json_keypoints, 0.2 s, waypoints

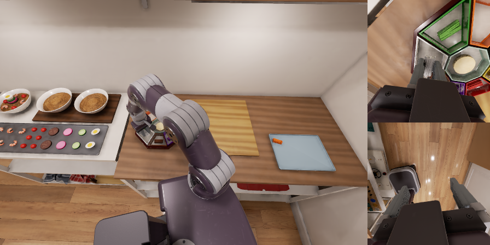R 379 -445 253, 0 0 -100, 0 -100 0, 94. L -167 560 69, 0 0 -100, 85 52 0, 23. Base. Head 78 56. Camera -46 70 842, 12 55 -83, 98 -21 0
{"right": {"points": [379.6, -444.6, 373.1, 379.5, -387.6, 253.1, 379.5, -501.6, 253.1]}, "left": {"points": [-166.9, 560.1, 189.0, -148.9, 571.4, 68.9, -185.6, 549.0, 69.0]}, "base": [0.0, 0.0, 0.000], "head": [1.362, 0.977]}

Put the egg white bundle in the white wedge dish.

{"right": {"points": [379.7, -444.7, 373.1, 379.4, -387.6, 253.1, 379.4, -501.6, 253.1]}, "left": {"points": [-163.3, 555.0, 177.8, -146.4, 565.6, 57.8, -180.9, 544.6, 57.8]}, "head": [1.359, 0.977]}
